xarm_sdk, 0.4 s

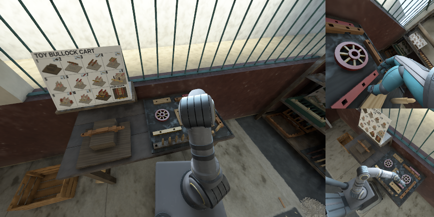R 489 -145 841, 0 1 -100, 47 -88 0, 48, tips 13 9 104, 18 70 106, 3 70 105. Base. Camera 17 157 1448, 65 -2 -76, -3 -100 0
arm.set_servo_cartesian([489.0, -145.4, 841.2, -179.8, -0.4, 28.1])
arm.set_gripper_position(511)
arm.move_thumb(12.8, 9.0, 104.4)
arm.move_index(17.8, 70.1, 105.6)
arm.move_middle(3.1, 69.9, 104.8)
base.move(0.0, 0.0, 0.0)

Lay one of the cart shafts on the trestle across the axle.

arm.set_servo_cartesian([530.8, -232.6, 828.3, -179.8, 0.0, 13.5])
arm.set_gripper_position(513)
arm.move_thumb(12.9, 8.4, 104.4)
arm.move_index(17.8, 70.4, 105.4)
arm.move_middle(3.1, 69.3, 104.8)
